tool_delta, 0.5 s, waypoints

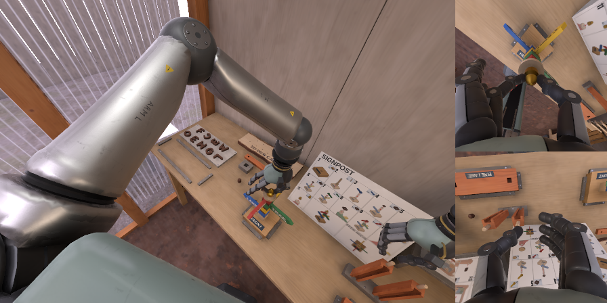R 467 545 128, -19 98 -5, -69 -9 72, 27, tips 0 -23 145, 23 21 147, 0 22 147, -23 22 147. L 163 571 340, -3 100 -1, 99 3 -12, 15, tips 0 18 145, 23 -79 144, 0 -15 146, -23 -86 142. Base. Camera 834, 0 73 69, 100 0 0

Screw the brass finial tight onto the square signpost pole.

R500500500500500500501t500500500i500500500m500500500r500500500 L502501500500504633485t500484494i500502501m500522490r500503501 B500500500
